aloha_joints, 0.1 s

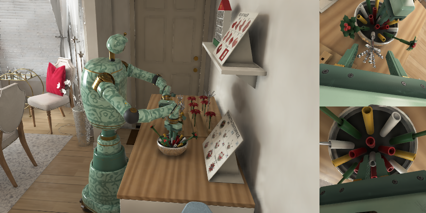R joints 64 42 -68 89 102 -108 -154, 504 -252 905, 0 0 -100, 78 -62 0, 15. L joints 74 21 -84 100 83 -56 33, 463 -90 991, 17 -66 -73, -89 -43 18, 67. Torso joints 371. Base. Camera 547 -1755 1691, -8 93 -35, 100 9 2
[1.299, 0.362, -1.468, 1.741, 1.449, -0.979, 0.577, 0.61, 1.116, 0.728, -1.188, 1.557, 1.775, -1.890, -2.684, 0.13, 0.371, 0.000, 0.000, 0.000]

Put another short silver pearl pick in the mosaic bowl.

[1.308, 0.386, -1.465, 1.773, 1.457, -0.988, 0.588, 0.61, 1.124, 0.731, -1.188, 1.566, 1.787, -1.901, -2.672, 0.00, 0.371, 0.000, 0.000, 0.000]
